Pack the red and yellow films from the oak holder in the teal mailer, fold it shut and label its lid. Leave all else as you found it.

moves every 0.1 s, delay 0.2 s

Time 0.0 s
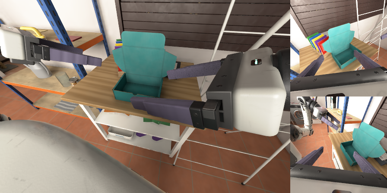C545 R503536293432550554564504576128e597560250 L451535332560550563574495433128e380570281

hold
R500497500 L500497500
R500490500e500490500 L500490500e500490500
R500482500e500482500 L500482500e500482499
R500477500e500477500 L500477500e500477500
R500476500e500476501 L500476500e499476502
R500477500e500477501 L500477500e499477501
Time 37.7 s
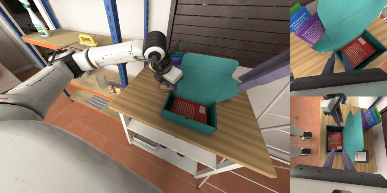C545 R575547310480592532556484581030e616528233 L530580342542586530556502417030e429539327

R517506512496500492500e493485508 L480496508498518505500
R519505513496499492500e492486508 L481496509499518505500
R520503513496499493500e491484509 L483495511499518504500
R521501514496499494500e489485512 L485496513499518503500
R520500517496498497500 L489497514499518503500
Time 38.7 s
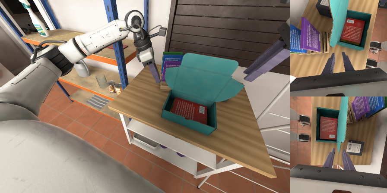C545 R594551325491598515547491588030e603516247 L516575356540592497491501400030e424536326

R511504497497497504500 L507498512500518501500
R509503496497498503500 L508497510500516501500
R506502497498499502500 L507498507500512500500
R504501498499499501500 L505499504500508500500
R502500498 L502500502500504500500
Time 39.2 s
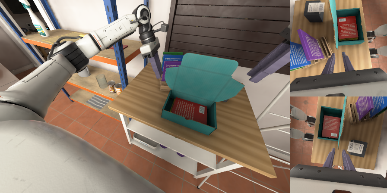C545 R599553324483598509543500590030e600516250 L519574361536592484461499408030e438534328

R501500499
L500500500
hold
hold
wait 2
R500500501
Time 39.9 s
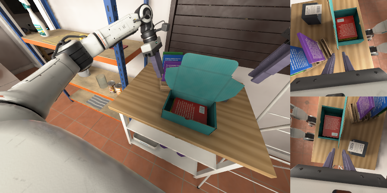C545 R600553324483598508543500590030e600516250 L520574362535592483457499410030e440533328

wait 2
R500500500
hold
R499504501 L501501499
R497512502 L504502498
R494520502 L508504497
R493524503 L512505495
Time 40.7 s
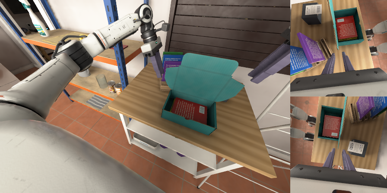C545 R599554324483598508543500590030e601517250 L520574362535592483458499409030e440533328

R492526503 L513506494
R492526503 L513506494
R493524503 L511505494
R494521503 L508504495
R495514502 L505502497
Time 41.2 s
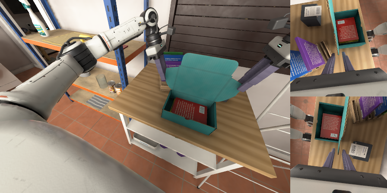C545 R595567326483598508543500590030e604525249 L526577359535592483457499410030e444535328

R498506501 L503501499
L501500500
R499500500
R499500500500500500470 L499500500500501500470
L500500500
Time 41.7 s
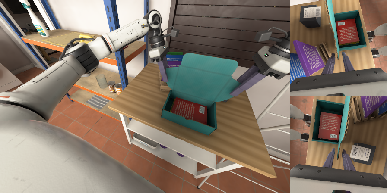C545 R594572327483598508543500590030e604527249 L528578358535592483457499410030e445535328

hold
hold
hold
hold
hold
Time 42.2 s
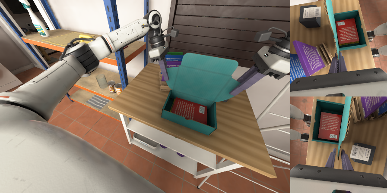C545 R594573327483598508543500590003e604527249 L528578358535592483457499410002e445535328

hold
R500500499500502500500 L499500499500498500500
R499500498501505500500 L499500498500494500500
R498500497501510500500 L498500496501490500500
R497500495501515500500 L498500494501485500500
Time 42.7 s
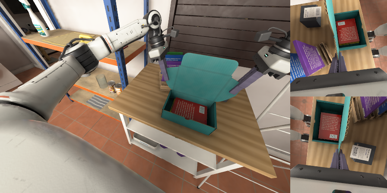C545 R594573326483598509546500589002e605527248 L528578357536592485460500408002e443535328

R496500494501518500500 L498500493501482499500
R496500494501519500500 L498500492501481499500
R495500494501519500500 L499500492500481499500
R495500495501519500500 L500500492500481499500
R495500495502520500500 L500500491501481499500
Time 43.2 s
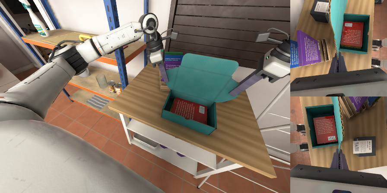C545 R592573323488598516572497570002e610529242 L527578354540592499491503400002e433537328

R494500495502520500500 L500500491501481499500
R494500496502519500500 L501501492501481499500
R494501496502519500500 L501501492501481498500
R493501496503519500500 L502501491501481498500
R493501496503519501500 L502501491501481498500
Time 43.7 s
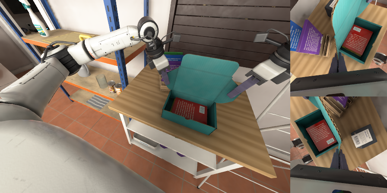C545 R589573321495597523592495540002e614530237 L527578349540590516527505404002e428536327

R493501497503519501500 L503502492501481498500
R493501498503519501500 L504502493501481498500
R492501498503519501500 L504501493501481497500
R492501498503519501500 L504502492501481497500
R492502498504519501500 L504502493501481497500
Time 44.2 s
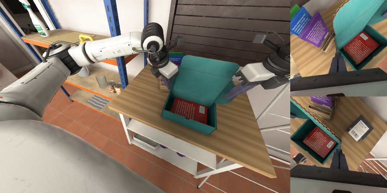C545 R585573319504596529600495504002e615531235 L529579345536587533560505420002e431536327

R492502499504519501500 L505502493502482497500
R492502499505518501500 L505503493502482496500
R492503498506518501500e499501502 L505503493503483495500e518499501
R492504497509516500500 L504505493506485494500
R492506495512513498500 L503507492509487492500
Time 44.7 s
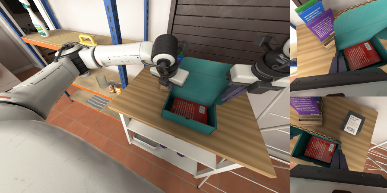C545 R581575318514593534595498469002e614531236 L531580341528583548584502446002e440536328

R494508493515508496500 L501509493512491492500
R495510492516503494500 L499510494514497492500
R496509493514500493500 L497510495513500494500
R497507495510499495500 L498507496510501496500
R499504497506499497500 L499505497506501498500
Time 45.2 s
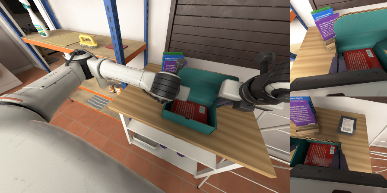C545 R578579315526579555590500456002e618536231 L531584338533565569591500458002e443542328

R499502499
hold
hold
R500500500500500500516
hold
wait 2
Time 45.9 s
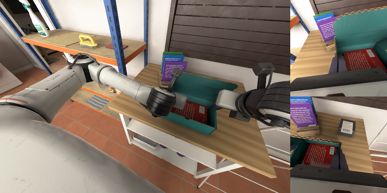C545 R578580314528575559590500457002e618538229 L531585338534560572590500457002e443544328

hold
hold
R498496497
R496489490
R492480482
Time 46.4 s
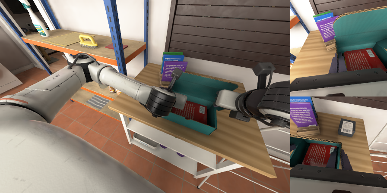C545 R577579313528576559590500457018e618537229 L531585337534560572590500457002e443544328

R488470475
R493467476499497499500
R504469484498490497500
R515473492498486496500
R519476497498483495500
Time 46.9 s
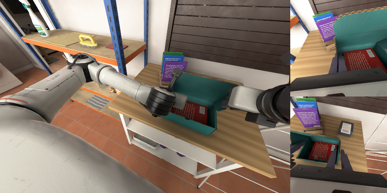C545 R575565303526575560593498463018e620530225 L531585337535560572590500456002e443544328

R519477500498482495500
R518477502498482495500
R516477503498483495500
R512477505499482496500
R507478508500482496500
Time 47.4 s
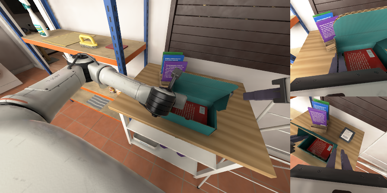C545 R584552303512576564599488495018e625528209 L531585337535560572590500456002e443544328

R502479511500482496500e499493500
R496482514500482496524
R491485516500482497500
R487489518500482497500
R484492518500482497500
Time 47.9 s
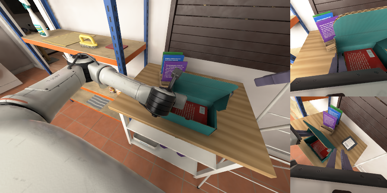C545 R584541309495576564594482529019e624526210 L531585337535560572590500456002e443544328

R481496518501482497500
R479499518501482497500
R477502517500482497500
R476503517500482497500
R475505516501482497500
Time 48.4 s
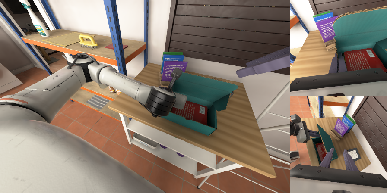C545 R573539318477577560578477559042e621525222 L531585337535560572590500456002e443544328

R475506515501482498500
R475507514500482498500
R474508514500482497500
R477509511501484497500
R482511505501488498500
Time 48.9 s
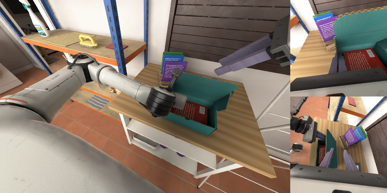C545 R559543327462579549552474582042e614527235 L531585337535560572590500457002e443544328

R486512497500493499500
R487513490500498500500
R490515487
R492520487
R494525491498499501500
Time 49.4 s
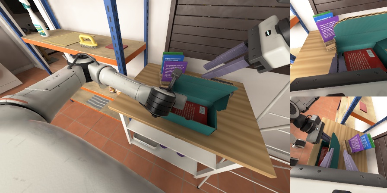C545 R552549325458579546542472586042e614530237 L531585337535559572590500456002e443544328

R496529495496500501500
R499529500494500502500
R501527504492500504500
R503525507488500505500
R504522508485500506500
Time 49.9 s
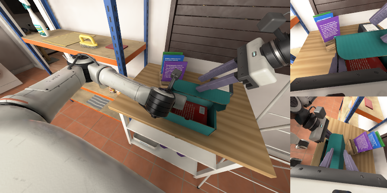C545 R550560323455580539542480589042e615536236 L531586337535559572590500456002e443544328

R505517508486501506500
R505512506490501504500
R504508504494500502500 L500500500499500500514
hold
hold
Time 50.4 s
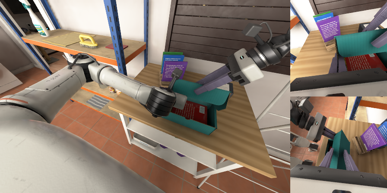C545 R552566326446582522542503591043e609537244 L531585338534560572590500457002e444544328

hold
hold
hold
L499501497e500495501
L496502490e504488501
L490501483501501501500e504483501
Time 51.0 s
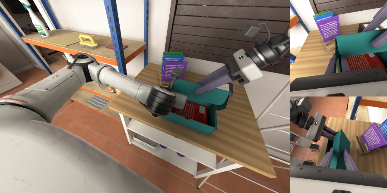C545 R552567326446582522542504591043e609538244 L531585337534560572590500457016e443543328

L483499480502502503500e501476502
R501504500502501498500e503499496 L478495487502505506500e493470499
R500506497504501497500e507500491 L476490501503507509500e478469499
R498510494508500496500 L476487511504508511500e468475498
R497514490511500494500 L477487513505509511500e466482495
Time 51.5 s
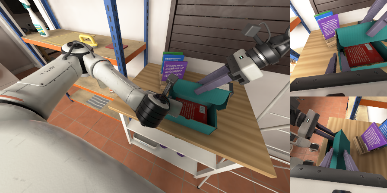C545 R552567325447582524543501590043e610537242 L523584330535560572587507452016e440530328

R496517489514501493500 L482489511504507509500
R496518488515501492500 L487492508503505506500
R497518489515500492500 L493495505502503504500
R497518491514500492500
R498516492511500494500
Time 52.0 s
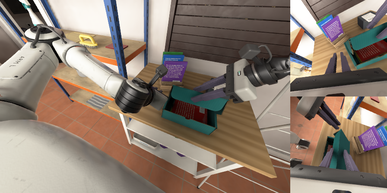C545 R549573320457579544542474587043e618543229 L513578336535560572578524442016e426523326

R499512494508500496500
R500508497505500497500
hold
hold
hold
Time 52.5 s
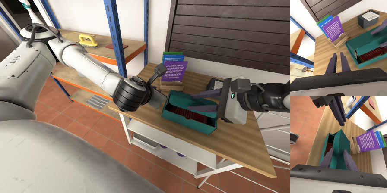C545 R548579317464573558539456581043e620546223 L512578336534560572578525442016e426523326

hold
R501505499502500499500
R500509498505499497500
R500512497508500496500
R499514496509500496500
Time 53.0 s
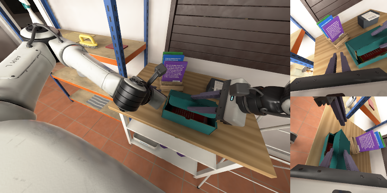C545 R548580316465572560537452579043e621547221 L512578336534560572578525442016e426523326

R499512496503500498503
R498510496495500501505
R498508495489500504500
R497508495486500507509
R498507495484500507500e497492512
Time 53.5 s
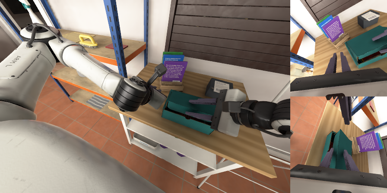C545 R547585314465571561537451579049e621550219 L512578336534560572578525442016e426523326

R498507495483500507500
R497506495483500507500
R497506495484500508500
R498506496484500508500
R499506497484500507503
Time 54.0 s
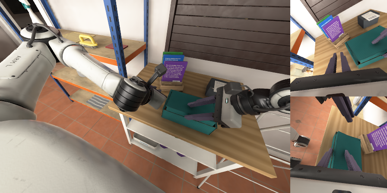C545 R545588311454580538542481589053e619548225 L512578336534560572578525442016e426523326

R499505498484500506500
R499504499486500506500 L501500500499501500511
R499502499489501505500 L506499502499503501500
R499500500493501503500 L513499503498506501500
R499493500496500502500 L522498503497510502500
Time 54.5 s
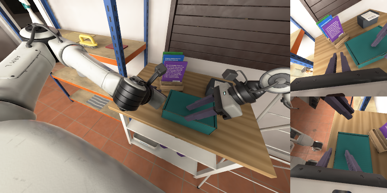C545 R545590310444581517542510590056e615548233 L514578336535561571577525441016e426523326

R500485500499500500500 L527498504496513503500
R506486504502501497500 L529498504495516503500
R512494508504502494500 L529498503495517502500
R519499513506503491500 L528498502495517502500e497496499
R526499517508504487500 L526499501496517502500e500495499
